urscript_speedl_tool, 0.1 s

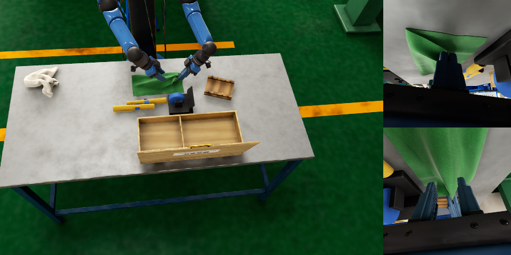R -50 1380 1059, 57 81 10, -18 0 98, 35. L 51 1404 1076, -59 78 -22, 17 -14 -97, 2. Base. Camera 2312, 7 88 48, 100 -8 0

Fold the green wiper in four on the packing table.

speedl(in_tool([0.001, 0.008, -0.002, 0.00, 0.00, 0.00]), a=5) # right
rq_move(161) # right
speedl(in_tool([0.000, 0.000, 0.000, 0.00, 0.00, 0.00]), a=5) # left
rq_move(255) # left
set_base([0.000, 0.000, 0.00])
